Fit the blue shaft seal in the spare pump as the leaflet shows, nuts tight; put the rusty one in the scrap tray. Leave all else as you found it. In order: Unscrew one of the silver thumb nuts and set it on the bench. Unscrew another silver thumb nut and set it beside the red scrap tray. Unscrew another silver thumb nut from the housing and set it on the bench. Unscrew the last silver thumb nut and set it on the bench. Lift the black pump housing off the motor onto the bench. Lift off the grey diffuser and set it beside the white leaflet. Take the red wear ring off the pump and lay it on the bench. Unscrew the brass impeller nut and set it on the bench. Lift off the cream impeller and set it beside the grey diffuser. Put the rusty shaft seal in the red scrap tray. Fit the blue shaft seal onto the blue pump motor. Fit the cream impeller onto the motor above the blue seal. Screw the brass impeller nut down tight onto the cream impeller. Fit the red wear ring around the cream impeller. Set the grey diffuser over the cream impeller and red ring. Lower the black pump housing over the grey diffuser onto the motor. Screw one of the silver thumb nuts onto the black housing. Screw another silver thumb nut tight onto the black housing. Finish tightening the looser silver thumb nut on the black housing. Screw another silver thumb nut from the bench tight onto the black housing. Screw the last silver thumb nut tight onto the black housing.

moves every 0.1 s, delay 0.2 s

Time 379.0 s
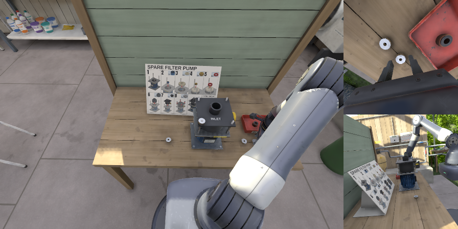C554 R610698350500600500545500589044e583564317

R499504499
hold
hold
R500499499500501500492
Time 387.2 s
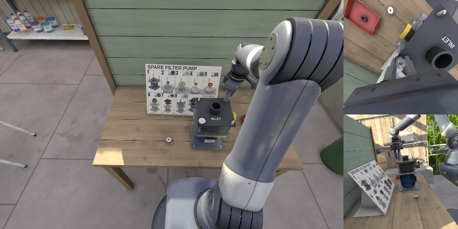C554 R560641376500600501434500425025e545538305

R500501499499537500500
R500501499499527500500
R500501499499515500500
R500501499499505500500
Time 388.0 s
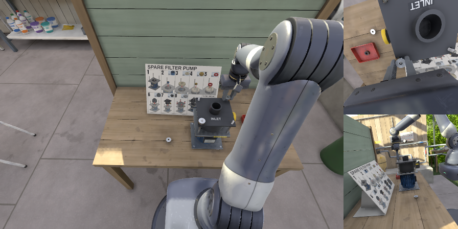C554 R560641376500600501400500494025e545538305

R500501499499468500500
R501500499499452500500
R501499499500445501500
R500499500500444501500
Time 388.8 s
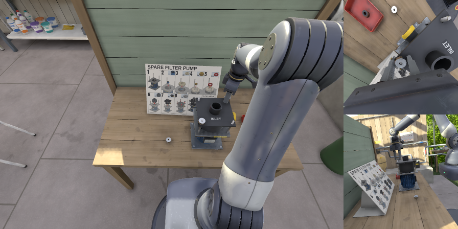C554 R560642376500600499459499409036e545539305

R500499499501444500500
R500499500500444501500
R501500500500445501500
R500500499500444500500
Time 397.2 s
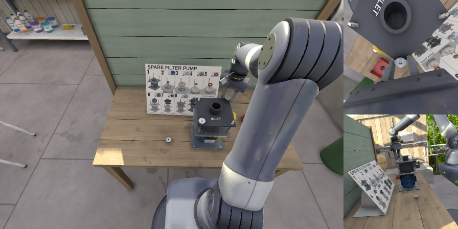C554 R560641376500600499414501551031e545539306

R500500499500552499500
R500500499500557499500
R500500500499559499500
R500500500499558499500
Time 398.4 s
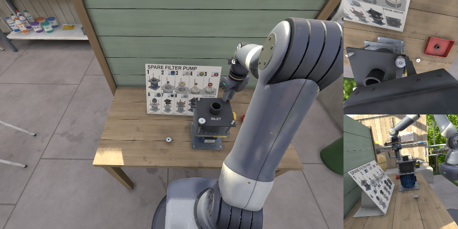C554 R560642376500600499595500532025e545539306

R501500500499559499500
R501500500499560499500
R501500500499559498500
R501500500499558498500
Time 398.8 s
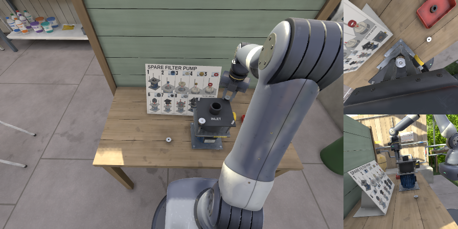C554 R560642376499600499584500446025e545539306

R501499500499558498500
R501499500499559498500
R501499500499559498500
R501499500498558498500
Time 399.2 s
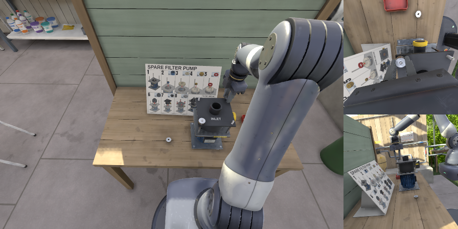C554 R560642376499600500511500401025e545539305

R501499500498558499500
R501499500499559499500
R501499500499556499500
R501499499499544499500
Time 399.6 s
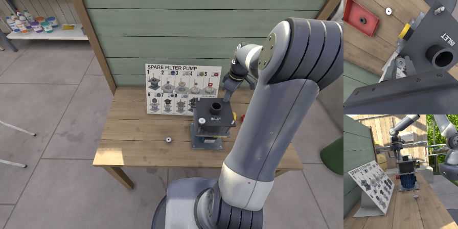C554 R560642376500600499429499430025e545539306

R501499499499529499500
R501499499499514499500
hold
R501499499500501500500
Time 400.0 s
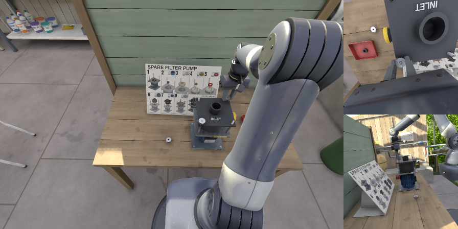C554 R560642376499600499401499489025e545539305

hold
hold
R501499499500490500511
R501499499500477500500
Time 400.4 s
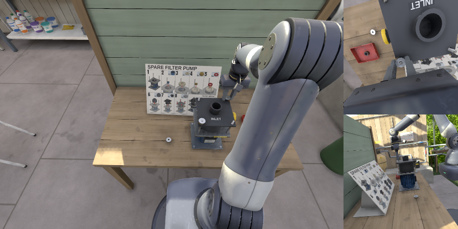C554 R560642376500600499400500493025e545539306

R500500499500461501500
R500500500500448501500
R500500500501443501500
R500500499501442501500
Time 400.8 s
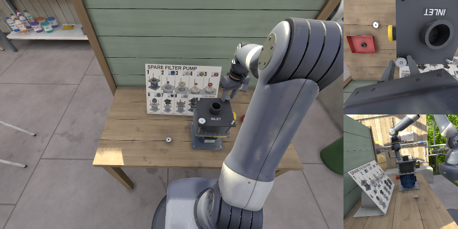C554 R560642376500600499408499460036e545539306

R500499498501442501500
R500499499500442501500
R500499499500442501500
R500500500501441501500
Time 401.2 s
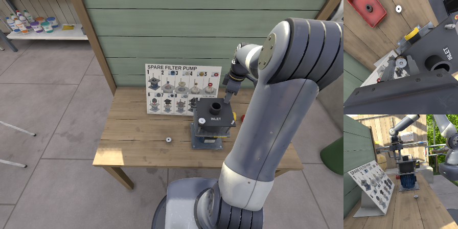C554 R560642376500600499472499404036e545539306

R500500499501442501500
R500499499500441501500
R500499499500440501500
R501500500501441501500
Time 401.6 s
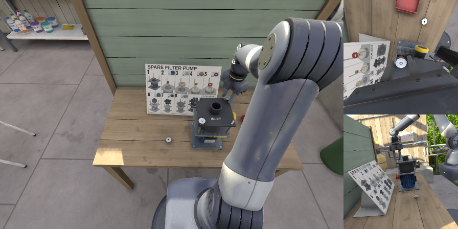C554 R560642376500600499557500418036e545539306

R501500499501442501500
R500499499501442500500
R500499499501442500500
R500499499500442501500
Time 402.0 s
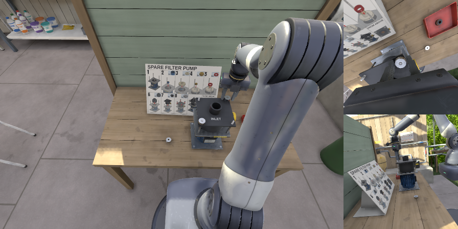C554 R560642376500600499600500494036e545539306

R500500500500441501500
R500500500500441501500
R500499499501441500500
R500499499501442500500
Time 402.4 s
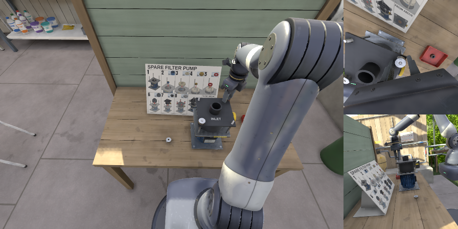C554 R560642376500600499568501574036e545539306

R500499499500442501500
R501500499500441501500
R501500499501442501500
R500499499501444501500
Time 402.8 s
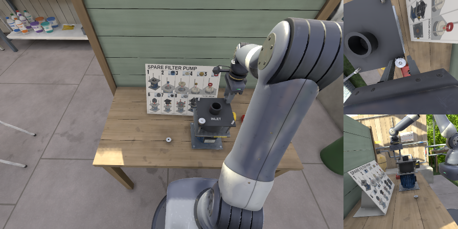C554 R560642376500600499485501599036e545539306

R500499500500456500500
R500500500500472500464
R500500499500495500500
R500499499500517500500
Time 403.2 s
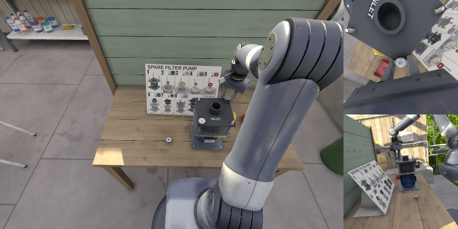C554 R560642376500600499419501558036e545539306

R500499499500538500500
R500499499500552499500
R500499499500557499500
R500499499500558499500
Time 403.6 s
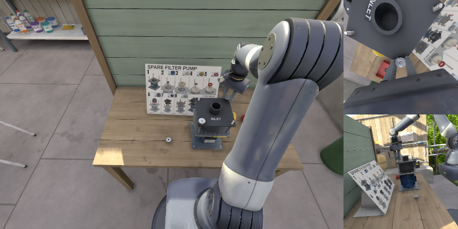C554 R560642376500600499433501574026e545539306

R500499500500558499500
R500499500499558499500
R500499500499559500500
R500499500500558500500
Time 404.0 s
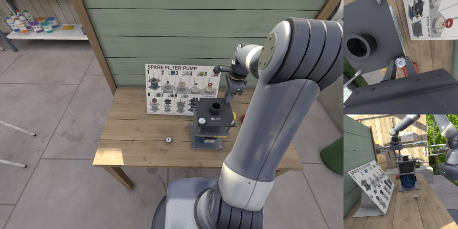C554 R560642376500600500513500599026e545539305

R500499500500559499500
R500499501500559499500
R500499501500558499500
R501499501500559499500
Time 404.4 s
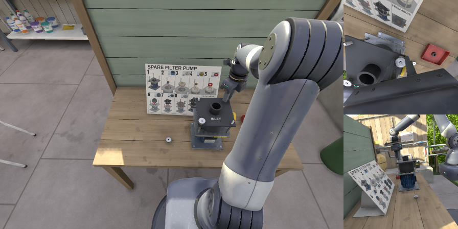C554 R560642376500600499586500551025e545539305

R501499501500559499500
R501499501500559499500
R501499501499558499500
R501499501499559499500
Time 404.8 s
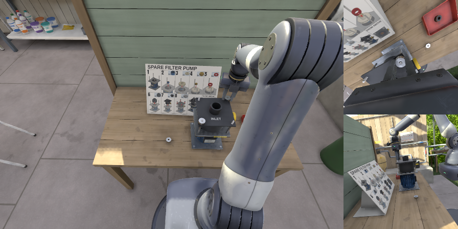C554 R560642376500600499594500465025e545539306

R501499501499559498500
R501499500499558498500
R502499500499558498500
R502499500499559498500
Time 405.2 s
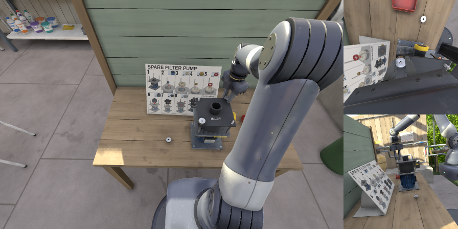C554 R559642376499600499531500405025e545539306

R502499500499558499500
R501499500499559499500
R501499500499559499500
R501499499499555499500
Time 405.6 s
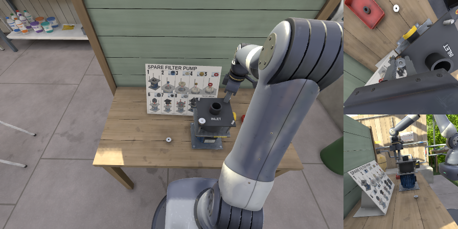C554 R560642376499600500446500416025e545539305

R501499499499543499500
R501499499499529499500
R501499499499515499500
hold
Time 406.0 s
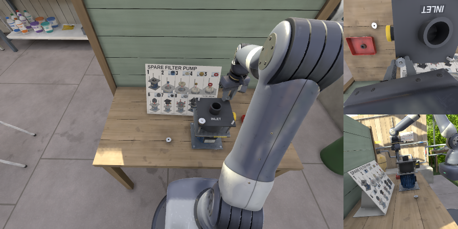C554 R560642376500600500402500480025e545539305

hold
R501499499499490500511
R501499499500477500500
R501499499500461500500
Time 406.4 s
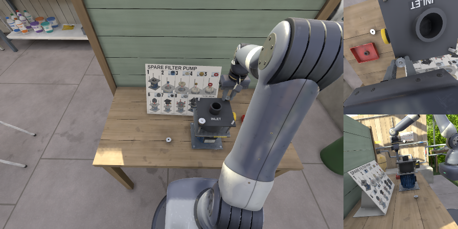C554 R560642376500600500400500493025e545539305

R500500499500448500500
R500500500500442501500
R500500499500441501500
R500499499500442501500
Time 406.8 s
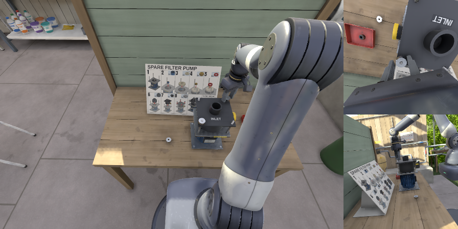C554 R560642376500600500418500442036e545539306

R500499499500441501500
R500500499501441501500
R500500499501442501500
R500499499500442500500
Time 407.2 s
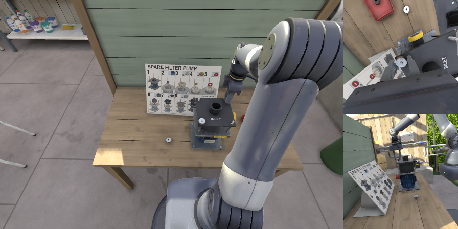C554 R560642376500600499495499400036e545539306

R500499500500442500500
R500500500500441501500
R501500499500442501500
R501499499501443501500
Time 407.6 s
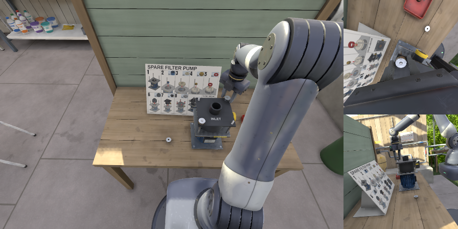C554 R560642376500600499575499433036e545539306

R500499499501441501500
R500499499500442500500
R500500499500442500500
R500500499500441501500
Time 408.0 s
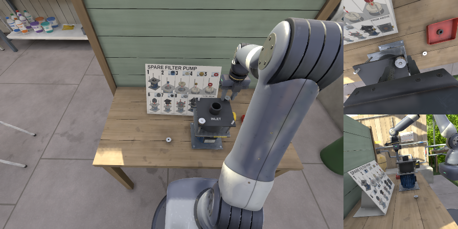C554 R560642376500600500599500516036e545539306

R500499499500441501500
R500499500501442501500
R500499500501441501500
R501500499500441501500
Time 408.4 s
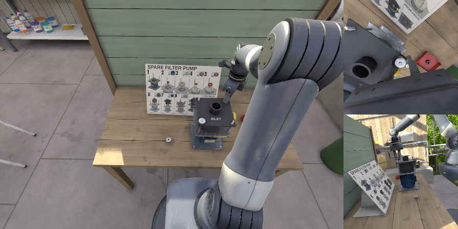C554 R560642376500600499550501587036e545539306

R501500499500441500500
R500500499501441500500
R499499499501443501500
R500499499500457501500
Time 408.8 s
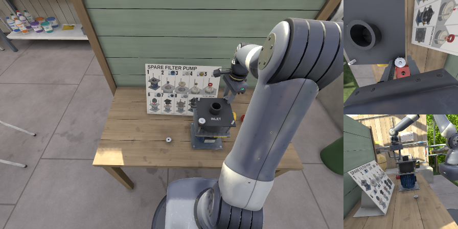C554 R560642376500600499464501593036e545539306

R501499499500473500464
R501500499500494500500
R500499499500516500500
R500500499500537500500
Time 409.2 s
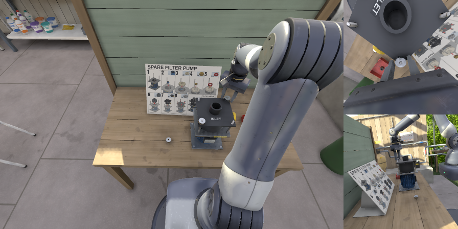C554 R560642376500600499414501551034e545539306

R500500500500551499500
R500500500500556499500
R500500500500557499500
R500500500499558499500
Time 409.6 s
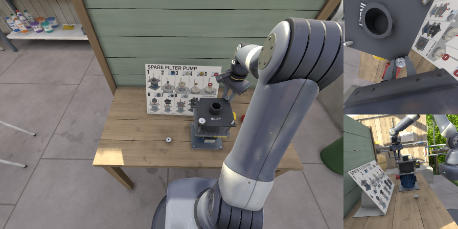C554 R560642376500600499448501585025e545539306

R500500500499557499500
R500500500499557499500
R500500500499558499500
R500500500499558499500
